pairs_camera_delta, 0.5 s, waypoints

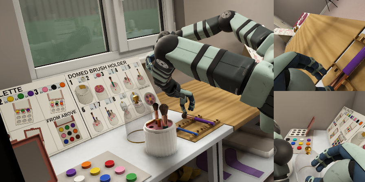R 89 -89 1099, 27 84 -47, -95 17 -25, 18, tips 13 24 104, 20 55 106, 5 55 105, -8 34 55. L 216 81 1100, 21 91 36, -74 39 -55, 22, tips 13 -22 105, 20 -57 105, 5 -57 105, -9 -34 56. Base. Camera 469, -12 -95 -28

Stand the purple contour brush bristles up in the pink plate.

R: position x=+0 y=+0 z=+0 grip=+1 thumb thumb_x=+0 thumb_y=+1 thumb_z=+0 index index_x=+0 index_y=+1 index_z=+0 ring ring_x=+0 ring_y=+0 ring_z=+0 | L: position x=+6 y=+27 z=+12 rotation rx=+0.0 ry=-0.3 rz=-0.6 grip=-1 thumb thumb_x=+0 thumb_y=+0 thumb_z=+0 index index_x=+0 index_y=+0 index_z=+0 middle middle_x=+0 middle_y=+1 middle_z=+0 ring ring_x=+1 ring_y=+0 ring_z=+0 | base forward=+0 left=+0 turn_left=+0.0
